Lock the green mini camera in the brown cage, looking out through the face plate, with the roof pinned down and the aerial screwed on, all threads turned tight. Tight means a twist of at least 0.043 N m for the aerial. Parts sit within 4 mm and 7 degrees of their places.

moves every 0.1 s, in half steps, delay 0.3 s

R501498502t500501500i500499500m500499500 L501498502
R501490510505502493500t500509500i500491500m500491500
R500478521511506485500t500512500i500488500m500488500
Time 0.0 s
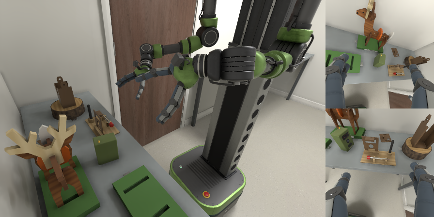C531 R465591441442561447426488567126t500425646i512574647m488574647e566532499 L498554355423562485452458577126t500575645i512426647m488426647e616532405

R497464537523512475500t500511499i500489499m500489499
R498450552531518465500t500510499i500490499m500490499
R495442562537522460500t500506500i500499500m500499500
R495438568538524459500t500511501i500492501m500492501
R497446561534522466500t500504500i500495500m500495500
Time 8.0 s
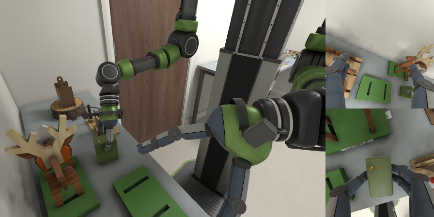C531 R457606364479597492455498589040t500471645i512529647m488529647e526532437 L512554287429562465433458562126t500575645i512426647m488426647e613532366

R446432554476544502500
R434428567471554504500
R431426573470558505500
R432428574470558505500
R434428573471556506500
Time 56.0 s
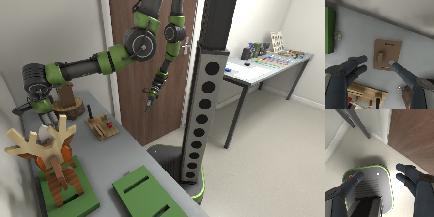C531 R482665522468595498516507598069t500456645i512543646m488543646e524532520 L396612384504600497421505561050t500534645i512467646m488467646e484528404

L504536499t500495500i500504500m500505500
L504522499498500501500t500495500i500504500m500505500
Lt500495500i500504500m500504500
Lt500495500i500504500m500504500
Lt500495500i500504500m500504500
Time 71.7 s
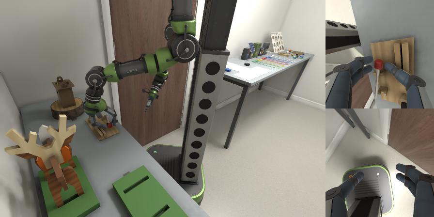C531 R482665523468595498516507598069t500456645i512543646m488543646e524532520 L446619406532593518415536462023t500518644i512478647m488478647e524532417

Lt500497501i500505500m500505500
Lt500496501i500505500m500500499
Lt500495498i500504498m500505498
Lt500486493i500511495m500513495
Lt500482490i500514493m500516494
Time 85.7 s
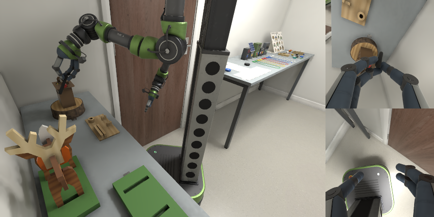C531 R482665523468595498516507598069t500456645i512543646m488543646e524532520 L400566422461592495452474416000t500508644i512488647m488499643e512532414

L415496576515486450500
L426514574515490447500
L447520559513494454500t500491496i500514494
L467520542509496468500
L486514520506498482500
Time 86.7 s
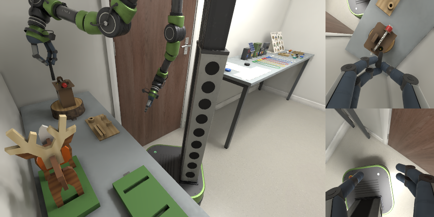C531 R482665523468595498516507598069t500456645i512543646m488543646e524532520 L373561444505600503466505406000t500509644i512488647m488499643e458515432

L503502497502500499500
L507506496503500497500
L509508495505500496500
L510510494505500496500
L510508494505500496500
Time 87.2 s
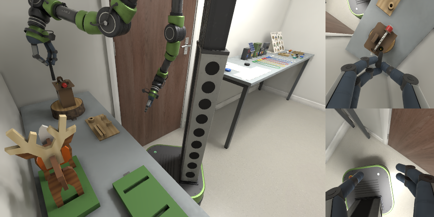C531 R482665523468595498516507598069t500456645i512543646m488543646e524532520 L374562444506600504466506406000t500509644i512488647m488499643e458515431

L509508495505500496500
L506508498
L504508499
L503508497t500492497i500515494
L503506497
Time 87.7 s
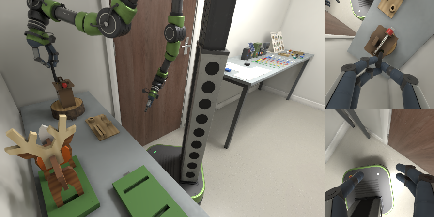C531 R482665523468595498516507598069t500456645i512543646m488543646e524532520 L375564443508599508466510407000t500509644i512488647m488499643e459515430

L502506499
L503506500
L503508500
L503510500
L502508499
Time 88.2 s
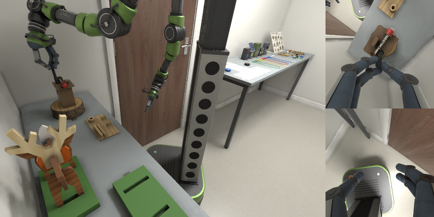C531 R482665523468595498516507598069t500456645i512543646m488543646e524532520 L375566443509599508466510407000t500509645i512488647m488499643e459516430

L502498499
hold
L502498499
hold
hold
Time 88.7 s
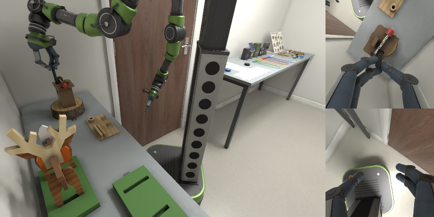C531 R482665523468595498516507598069t500456645i512543646m488543646e524532520 L375566443509599508466510407000t500509645i512488647m488499643e459515430

hold
L504500499499518498500
L504502502499538498500
L505502503499566498500
L504502505500584500500
L505502503500596500500
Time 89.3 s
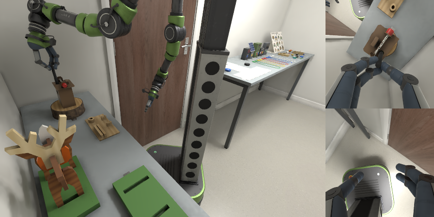C531 R482665523468595498516507598069t500456645i512543646m488543646e524532520 L375566443509599507463510407000t500509645i512488647m488499643e459516430

L505502503500602500500
L507502502500602500500
L507502502500600500500
L507502502501586502500
L506502500501566502500
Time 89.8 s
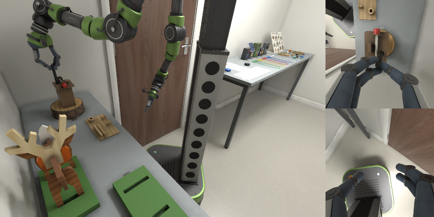C531 R482665523468595498516507598069t500456645i512543646m488543646e524532520 L376566445513599499412511453000t500509645i512488647m488499643e467521428

L504502499501538502500
Lt500492497i500515493
L504502499500506500500
hold
hold
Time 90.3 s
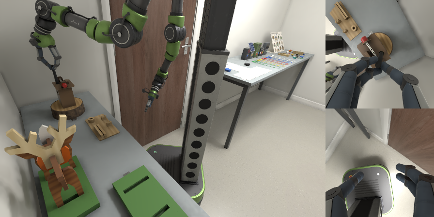C531 R482665523468595498516507598069t500456645i512543646m488543646e524532520 L376566445510599493401510502000t500509645i512488647m488499643e471523425

Lt500494497i500512495
L503502497503494497500t500498499i500504499m500501500
L502502496509478492500t500501500i500499500m500499500
L498500494514454483500t500502500i500498500m500497500
L495502491518424469500t500503500i500497500m500496500
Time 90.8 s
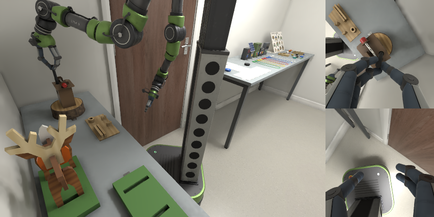C531 R482665523468595498516507598069t500456645i512543646m488543646e524532520 L376567445510599492401510505000t500509645i512488647m488499643e471523425

L492502491522400458500t500504500i500496500m500495500
L492500488526386454500t500508500i500493499m500489502
L495500485532382454500i500497500m500488503
L500500482540382460500t500504501i500499500m500490503
L504502480542382469500
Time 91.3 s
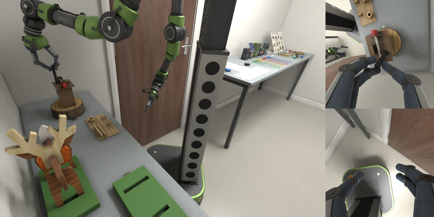C531 R482665523468595498516507598069t500456645i512543646m488543646e524532520 L376567444530593519419536453010t500515645i512483647m488493644e458516425

L510500484531382484500m500497501
L512498490516382494500
L513498494506382500500
L514498498501380502500m500499500
L516500500500380500500
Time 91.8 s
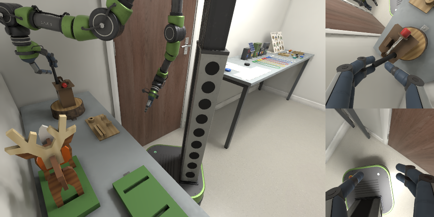C531 R482665522468595498516507598069t500456645i512543646m488543646e524532520 L376567442513578562485563424020t500519646i512482647m488483647e456515417

L514500501500380500500
L514500501500382500500
L514498504500382500500
L512498505500380500500
L511498509501380502500
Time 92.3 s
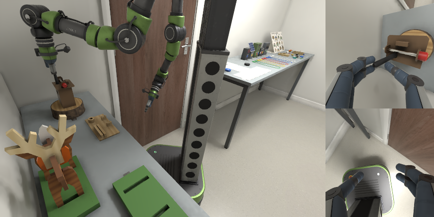C531 R482665523468595498516507598069t500456645i512543646m488543646e524532520 L377567442457577548551564442020t500519646i512482647m488482647e475526417

L509498511501380502500
L508500512501380502500
L505500512500380500500
L502498511500380500500
L502498511500380500500
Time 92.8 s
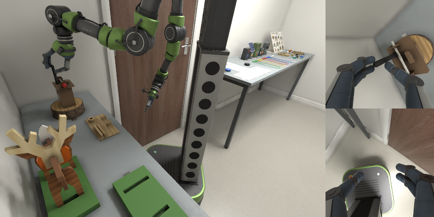C531 R482665523468595498516507598069t500456645i512543646m488543646e524532520 L379567442436577495576564506020t500519646i512482647m488482647e483528421

L499498511501380502500
L496498511501380502500
L495498510501384502500
L497498508500402500500
L497498505500424500500
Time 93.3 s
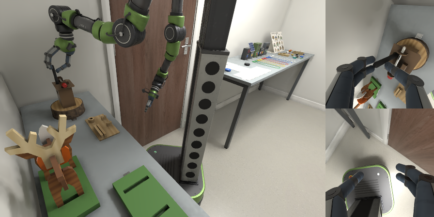C531 R482665523468595498516507598069t500456645i512543646m488543646e524532520 L379567444466576445541565564020t500519646i512482647m488482647e472523430

L500498500501454502500
L502498499
hold
hold
hold
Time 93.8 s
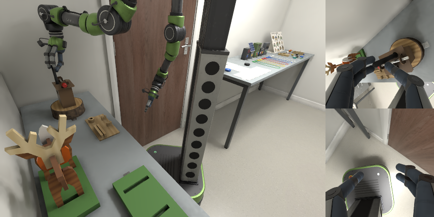C531 R482665523468595498516507598069t500456645i512543646m488543646e524532520 L378567445504576435496565576020t500519646i512482647m488482647e458514435

Lt500495500i500505500m500504500
Lt500494500m500505500
L502498499500502500500t500494500i500506500m500505500
Lt500499500i500501500m500505500
L503498497500502500500m500505500
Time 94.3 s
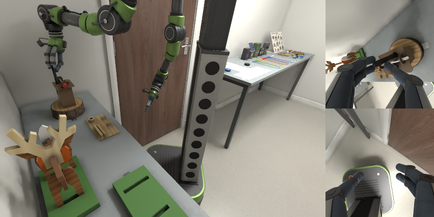C531 R482665523468595498516507598069t500456645i512543646m488543646e524532520 L379567445504576436495564576016t500517646i512483647m488484647e458514435

L503498497500502500500m500505500
Lt500499499i500501499m500506500
L504500499500506500500m500506500
L506500498500524500500t500493497i500506498m500503498
L507498496500548500500t500488496i500510497m500505497
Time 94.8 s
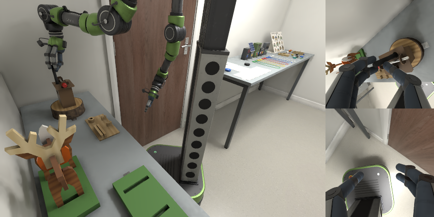C531 R482665523468595498516507598069t500456645i512543646m488543646e524532520 L379567445503576436496564576011t500516646i512484648m488491647e458514435

L509498492500582500500t500485494i500513495m500507495
L512498490500612500500t500487495i500513495
L511498485500632500500i500514494m500504498
L508498482500638500500i500515494
L506498482498640501500m500501500
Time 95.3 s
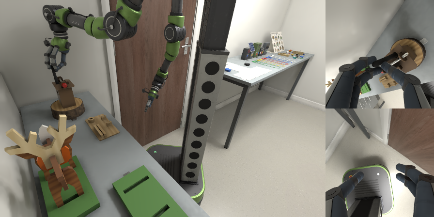C531 R482665523468595498516507598069t500456645i512543646m488543646e524532520 L379568444481577439523564573003t500512645i512484647m488500643e464518433

L501498483498640501500
L497498484498640501500
L493498485498640501500
L490498488498640501500
L489498491500640500500
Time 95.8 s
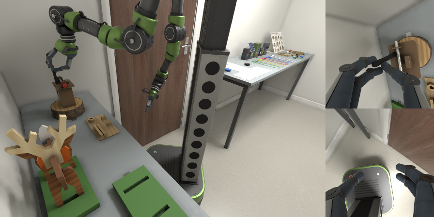C531 R482665523468595498516507598069t500456645i512543646m488543646e524532520 L379567442436577495577564507002t500511645i512485647m488501643e483528422

L488498492500640500500
L486498496500640500500
L487498500500640500500
L490498504500640500500
L491496508501640502500
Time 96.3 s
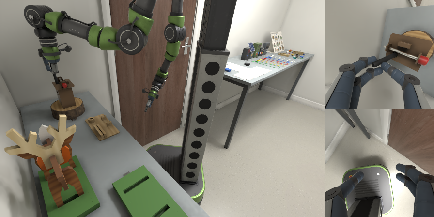C531 R482665523468595498516507598069t500456645i512543646m488543646e524532520 L376568441466577554542564436001t500511645i512485647m488501643e474525417

L492496509501640502500
L494496511501640502500
L496496514500640500500
L500496516500640500500
L503496516500636500500
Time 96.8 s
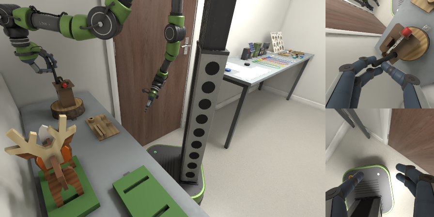C531 R482665522468595498516507598069t500456645i512543646m488543646e524532520 L375568443525577559470564429001t500511645i512485647m488501643e455514417

L505498512500616500500
L507496508500590500500
L505496503500554500500
Lt500490496i500516493
Lt500492497i500515494m500499500
